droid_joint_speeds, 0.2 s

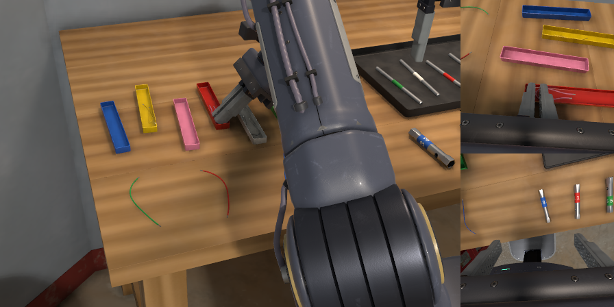R joints -18 19 13 98 -22 75 39, 402 -90 204, 0 0 -100, 0 -100 0, 110. L joints -11 64 4 68 -64 86 -42, 569 217 17, -5 70 -71, 100 7 0, 6. Torso joints 494. Camera -223 387 546, 78 -18 -60, -21 -98 2

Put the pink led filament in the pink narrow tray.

[0.00, 0.00, 0.00, 0.00, 0.00, 0.00, 0.00, 0.00, -0.01, 0.00, 0.00, -0.01, 0.00, 0.01, 0.00, 0.97, 0.000]
